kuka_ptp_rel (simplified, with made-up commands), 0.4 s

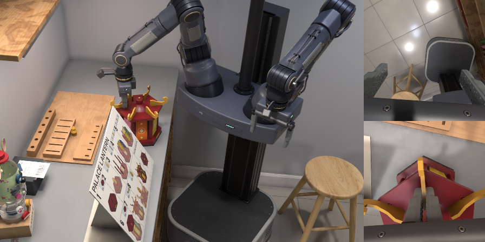R joints -41 48 -81 120 43 46 -18, 360 -325 167, 0 0 -100, -69 -73 0, 5. L joints 2 -1 0 114 -22 67 7, 344 285 310, 0 0 -100, 0 -100 0, 110. Torso joints 586. Base. Camera 1508 696 1292, -66 -43 -62, -58 82 5

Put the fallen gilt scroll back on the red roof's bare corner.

R: PTP_REL {A1 0.71, A2 0.14, A3 0.86, A4 0.22, A5 0.53, A6 -0.81, A7 -0.43}
R: GRIP(22.1)
